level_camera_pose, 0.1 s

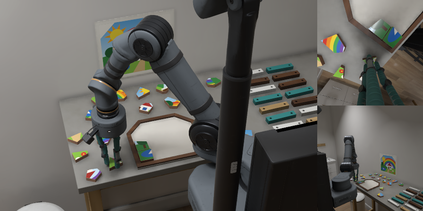R -166 1142 1097, 0 100 0, 100 0 6, 27. Base. Camera 1947, -1 64 77, 100 2 0
R459785524500600500600500506027 B500500500

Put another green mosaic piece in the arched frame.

R459785524500600500600500506000
